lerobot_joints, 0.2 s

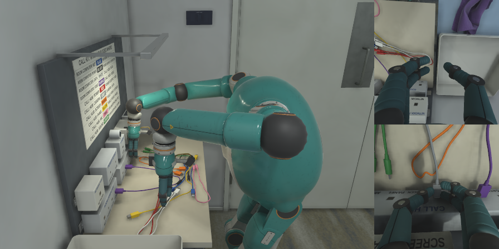R joints 81 44 -61 83 76 -87 -40, 551 -135 48, 7 5 -100, -6 100 4, 10, tips 0 -13 144, 12 15 146, -12 14 146. L joints 97 106 -80 125 103 -81 -51, 361 377 183, 4 0 -100, 1 100 0, 27, tips 0 23 146, 12 -21 147, -12 -21 147. Torso joints 462. Base. Camera 284 1058 682, 1 -93 -38, -100 -1 -1
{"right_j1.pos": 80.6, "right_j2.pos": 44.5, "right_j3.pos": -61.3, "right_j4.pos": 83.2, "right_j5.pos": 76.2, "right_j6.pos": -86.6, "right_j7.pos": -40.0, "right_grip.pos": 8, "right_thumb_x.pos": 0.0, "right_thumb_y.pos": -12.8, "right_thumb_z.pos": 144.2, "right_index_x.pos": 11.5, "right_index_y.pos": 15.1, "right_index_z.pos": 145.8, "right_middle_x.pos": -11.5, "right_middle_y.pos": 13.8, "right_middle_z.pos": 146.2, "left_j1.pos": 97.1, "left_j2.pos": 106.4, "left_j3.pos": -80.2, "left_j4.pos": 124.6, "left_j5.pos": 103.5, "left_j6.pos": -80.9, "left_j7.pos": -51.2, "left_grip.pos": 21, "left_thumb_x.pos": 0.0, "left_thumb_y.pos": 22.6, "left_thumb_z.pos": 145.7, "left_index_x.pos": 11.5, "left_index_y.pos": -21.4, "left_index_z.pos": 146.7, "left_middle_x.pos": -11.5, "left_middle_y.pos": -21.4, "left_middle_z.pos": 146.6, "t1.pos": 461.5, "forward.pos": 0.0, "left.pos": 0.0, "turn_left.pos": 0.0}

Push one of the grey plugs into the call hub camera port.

{"right_j1.pos": 81.3, "right_j2.pos": 43.5, "right_j3.pos": -61.3, "right_j4.pos": 80.0, "right_j5.pos": 75.8, "right_j6.pos": -85.9, "right_j7.pos": -41.8, "right_grip.pos": 0, "right_thumb_x.pos": 0.0, "right_thumb_y.pos": 18.5, "right_thumb_z.pos": 124.8, "right_index_x.pos": 11.5, "right_index_y.pos": -11.1, "right_index_z.pos": 132.6, "right_middle_x.pos": -11.5, "right_middle_y.pos": -14.1, "right_middle_z.pos": 131.2, "left_j1.pos": 97.0, "left_j2.pos": 106.0, "left_j3.pos": -80.3, "left_j4.pos": 124.2, "left_j5.pos": 103.4, "left_j6.pos": -80.9, "left_j7.pos": -51.2, "left_grip.pos": 22, "left_thumb_x.pos": 0.0, "left_thumb_y.pos": 22.5, "left_thumb_z.pos": 145.7, "left_index_x.pos": 11.5, "left_index_y.pos": -21.3, "left_index_z.pos": 147.1, "left_middle_x.pos": -11.5, "left_middle_y.pos": -21.2, "left_middle_z.pos": 146.9, "t1.pos": 461.6, "forward.pos": 0.0, "left.pos": 0.0, "turn_left.pos": 0.0}
